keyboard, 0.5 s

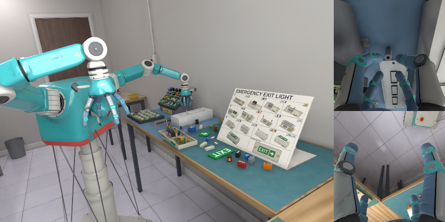R -215 175 694, 1 100 1, 80 -1 60, 126, tips 0 -73 123, 72 0 123, 0 72 123, -72 0 123. L 109 395 1687, -1 100 0, 94 1 -35, 36, tips 0 24 123, 24 0 124, 0 -25 123, -24 0 124. Base. Camera 486, -3 25 97, 99 11 0

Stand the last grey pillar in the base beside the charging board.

L> a1 f41 w3 x18 thumb 0 -8 0 index -8 0 -1 middle 0 8 -1 ring 8 0 -1
